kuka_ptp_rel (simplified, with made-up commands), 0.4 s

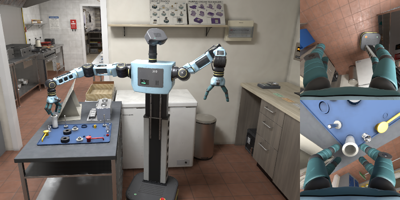R joints 67 90 -85 55 101 -75 -19, 322 -706 136, 0 0 -100, 96 -29 0, 46, tips 18 -31 131, 19 31 131, -19 31 131, -19 -31 131. L joints 20 129 -21 106 -54 84 -90, 345 478 367, 0 0 -100, 0 -100 0, 112, tips 19 66 131, 19 -66 131, -19 -66 131, -19 66 131. Torso joints 833. Base. Camera 1837 466 820, -92 -25 -31, -26 96 1

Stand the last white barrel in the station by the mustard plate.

R: PTP_REL {A1 -2.09, A2 -1.36, A3 -1.12, A4 -1.45, A5 2.02, A6 2.59, A7 -0.73}
R: GRIP(45.9)
L: PTP_REL {A1 0.07, A2 0.00, A3 -0.08, A4 0.01, A5 0.00, A6 -0.01, A7 -0.04}
